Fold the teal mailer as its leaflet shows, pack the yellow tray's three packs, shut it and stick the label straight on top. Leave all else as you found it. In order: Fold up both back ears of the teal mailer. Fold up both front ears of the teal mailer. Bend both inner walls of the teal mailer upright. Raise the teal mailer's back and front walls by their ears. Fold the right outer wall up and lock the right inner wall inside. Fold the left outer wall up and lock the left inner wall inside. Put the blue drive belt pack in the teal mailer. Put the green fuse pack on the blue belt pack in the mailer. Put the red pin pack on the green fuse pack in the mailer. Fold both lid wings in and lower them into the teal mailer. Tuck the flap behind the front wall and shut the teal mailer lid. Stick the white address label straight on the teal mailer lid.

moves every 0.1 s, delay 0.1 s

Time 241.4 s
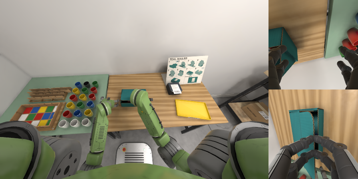C554 R505648332500590544499544410000t519496647i518507647m482506646r482498646e543631249 L446665340489579560404475514115t518566647i518434647m482434647r482565647e448639230 E500554

Ri500490496m500492497r500508497 L493496528483538515500
Rt500504498i500494497m500496498r500504498 L495496529485539514500
Rt500503498m500497498r500503498 L497496529486540513500
L498497529487540513500
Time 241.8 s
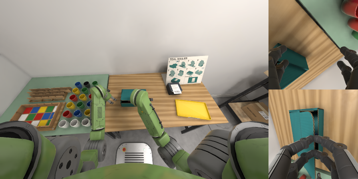C554 R505648332501590544499544410000t519495647i518507647m482506646r482498646e543631249 L443664352498591542433468567115t518566647i518434647m482434647r482565647e449636254 E500554

Ri500494497m500498498r500502498 L500500531490540513500
Rm500499499r500501499 L503502532494541512500
Rr500500499 L505504534497543511500
Rm500500499 L507505534498543510500
